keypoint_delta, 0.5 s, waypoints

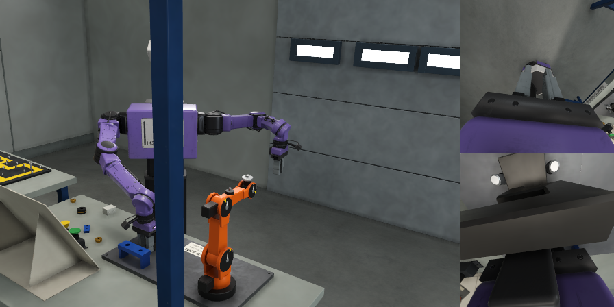R -309 896 1526, 0 100 0, 83 0 -56, 32. L 250 710 1953, -1 100 0, -49 -1 -87, 26. Base. Camera 925, 1 31 95, 100 -3 0

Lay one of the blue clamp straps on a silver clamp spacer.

R487440508501501501500501498 L500500500 B500500500
